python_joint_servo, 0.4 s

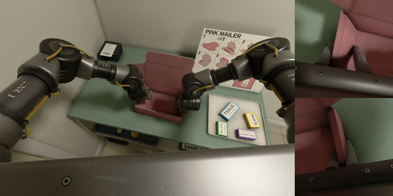R joints 73 24 -122 107 -61 -50 11, 458 -221 25, 40 -13 -91, -31 -95 0, 9. L joints 75 0 -120 84 -45 -36 -29, 529 -10 35, 44 -14 -89, -31 -95 0, 43. Torso joints 829. Base. Camera 112 -3 728, 50 -3 -87, -6 -100 0
right.servo_j([1.268, 0.413, -2.129, 1.862, -1.069, -0.876, 0.194])
right.gripper.move(0.009)
left.servo_j([1.303, 0.001, -2.103, 1.459, -0.786, -0.635, -0.508])
left.gripper.move(0.043)
torso.move(0.829)
base.move(0.000, 0.000, 0.000)

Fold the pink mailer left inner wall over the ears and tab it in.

right.servo_j([1.237, 0.403, -2.149, 1.825, -1.014, -0.930, 0.156])
right.gripper.move(0.007)
left.servo_j([1.313, 0.015, -2.117, 1.464, -0.765, -0.626, -0.518])
left.gripper.move(0.033)
